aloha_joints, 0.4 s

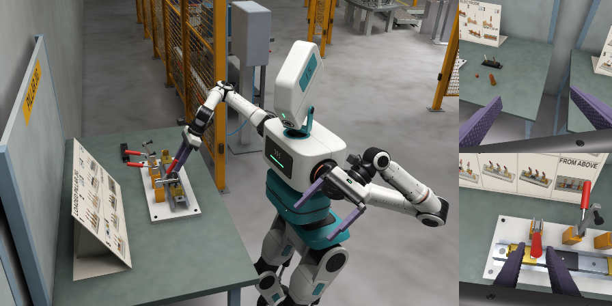R joints 133 69 -118 129 -98 78 66, 459 -305 186, 49 -7 -87, -13 -99 0, 40. L joints 99 133 -37 140 -61 80 34, 264 416 349, 80 5 -60, 20 -96 19, 128. Torso joints 343. Base. Camera 899 1220 1130, -36 -80 -49, -91 41 1
[1.726, 2.322, -0.642, 2.440, -1.073, 1.392, 0.586, 1.00, 2.327, 1.209, -2.063, 2.245, -1.709, 1.367, 1.151, 0.31, 0.343, 0.000, 0.000, 0.000]

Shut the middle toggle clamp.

[1.724, 2.320, -0.642, 2.440, -1.074, 1.391, 0.588, 1.00, 2.382, 1.142, -2.037, 2.124, -1.609, 1.394, 1.077, 0.31, 0.343, 0.000, 0.000, 0.000]
